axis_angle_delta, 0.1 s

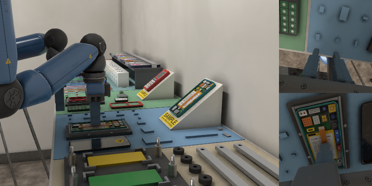R 292 4 27, 0 0 -100, 1 -100 0, 0. L 187 162 39, 0 0 -100, 1 -100 0, 30. Base. Camera 224 -891 314, 22 95 -22, 97 -23 0

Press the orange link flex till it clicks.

right position: 0.0 0.0 -0.7
left position: 0.0 0.0 0.0
base: 0.0 0.0 0.0
